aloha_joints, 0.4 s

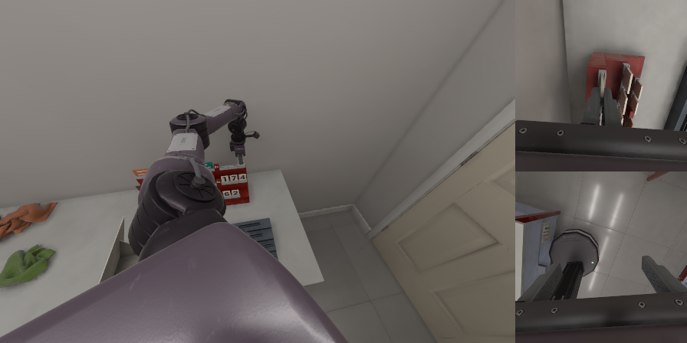R joints -19 125 24 122 -71 28 140, 398 -319 444, 0 0 -100, 0 -100 0, 110. L joints 51 72 -58 42 -78 -3 -149, 386 676 223, 0 0 -100, -41 -91 0, 3. Torso joints 927. Base. Head 57 46. Camera 98 69 839, 37 58 -73, 84 -55 0
[0.882, 1.264, -1.004, 0.727, -1.358, -0.056, -2.599, 0.03, -0.340, 2.185, 0.413, 2.123, -1.244, 0.483, 2.436, 1.00, 0.927, 0.000, 0.000, 0.000, 0.994, 0.811]

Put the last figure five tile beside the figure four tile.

[0.883, 1.262, -1.004, 0.723, -1.359, -0.056, -2.601, 0.21, -0.339, 2.184, 0.413, 2.124, -1.245, 0.483, 2.436, 1.00, 0.927, 0.000, 0.000, 0.000, 0.992, 0.811]
